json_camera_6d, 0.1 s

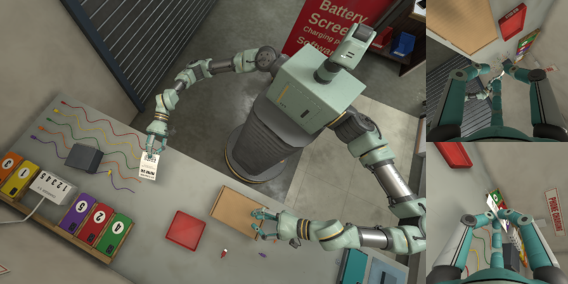R -264 56 834, -24 97 -6, -86 -24 -46, 0, tips 0 -7 146, 7 5 146, -6 3 146. L 159 283 713, -78 6 63, -28 86 -43, 29, tips 0 22 147, 20 -11 147, -19 -11 147. Base. Camera 1857, 3 -32 -95
{"right": {"position": [-0.264, 0.056, 0.834], "rotation": [0.457, 0.056, -0.888, -0.856, -0.245, -0.455], "gripper": 0.000, "thumb": [0.000, -0.007, 0.146], "index": [0.007, 0.005, 0.146], "middle": [-0.006, 0.003, 0.146]}, "left": {"position": [0.159, 0.283, 0.713], "rotation": [0.565, 0.508, 0.651, -0.279, 0.859, -0.429], "gripper": 0.029, "thumb": [0.000, 0.022, 0.147], "index": [0.020, -0.011, 0.147], "middle": [-0.019, -0.011, 0.147]}, "base": [0.000, 0.000, 0.000]}

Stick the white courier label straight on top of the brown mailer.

{"right": {"position": [-0.263, 0.056, 0.834], "rotation": [0.456, 0.056, -0.888, -0.856, -0.245, -0.455], "gripper": 0.000, "thumb": [0.000, 0.001, 0.142], "index": [-0.003, -0.001, 0.140], "middle": [0.002, -0.002, 0.141]}, "left": {"position": [0.160, 0.284, 0.713], "rotation": [0.565, 0.507, 0.651, -0.278, 0.860, -0.428], "gripper": 0.030, "thumb": [0.000, 0.023, 0.147], "index": [0.020, -0.011, 0.147], "middle": [-0.019, -0.011, 0.147]}, "base": [-0.033, 0.048, 0.000]}
